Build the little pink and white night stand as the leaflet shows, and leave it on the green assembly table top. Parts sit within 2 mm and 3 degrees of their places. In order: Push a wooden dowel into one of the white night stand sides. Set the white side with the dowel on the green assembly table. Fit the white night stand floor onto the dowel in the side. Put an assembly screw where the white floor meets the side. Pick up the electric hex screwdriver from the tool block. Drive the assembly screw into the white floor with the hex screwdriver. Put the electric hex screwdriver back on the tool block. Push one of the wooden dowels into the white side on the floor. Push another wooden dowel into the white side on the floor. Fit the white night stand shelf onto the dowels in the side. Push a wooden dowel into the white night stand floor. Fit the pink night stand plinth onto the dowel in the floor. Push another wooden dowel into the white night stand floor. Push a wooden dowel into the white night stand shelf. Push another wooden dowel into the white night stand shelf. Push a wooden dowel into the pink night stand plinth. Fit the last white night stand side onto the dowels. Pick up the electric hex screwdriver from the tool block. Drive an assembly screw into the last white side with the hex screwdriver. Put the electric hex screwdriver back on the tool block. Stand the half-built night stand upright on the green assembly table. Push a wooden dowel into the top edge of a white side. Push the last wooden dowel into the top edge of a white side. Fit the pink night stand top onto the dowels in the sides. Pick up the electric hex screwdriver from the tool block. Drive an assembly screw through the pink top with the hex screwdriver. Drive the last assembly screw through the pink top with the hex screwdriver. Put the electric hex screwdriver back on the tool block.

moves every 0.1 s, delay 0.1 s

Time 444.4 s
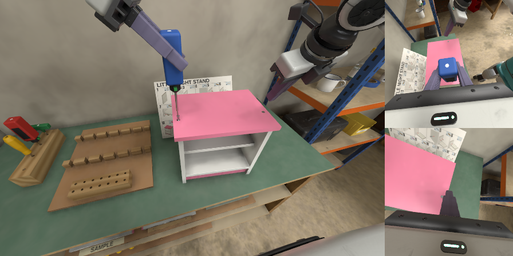C544 R560556352501588548595483528000e621518284 L492526339568572512517500401042e406514279 E485543

hold
hold
hold
hold
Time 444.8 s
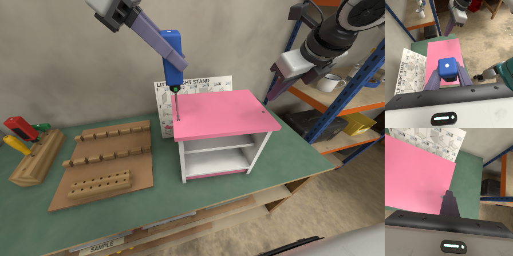C544 R560556352501588548595483528000e621518284 L492526339568572512517500401042e406514279 E485543

L500507499
hold
hold
L500508500
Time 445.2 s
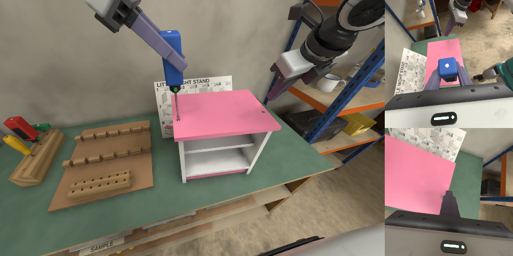C544 R560556352501588548595483528000e621518284 L492526339568572512517500401042e405514279 E485543

hold
hold
hold
L501508499
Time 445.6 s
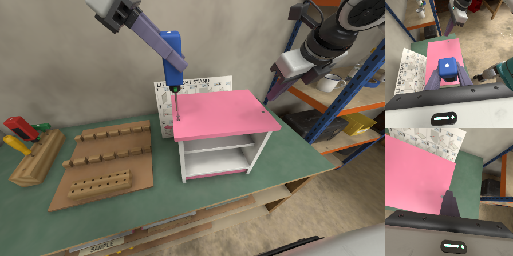C544 R560556352501588548595483528000e621518284 L492526339568572512517500401042e405514279 E485543

hold
L500508499
hold
L500508499
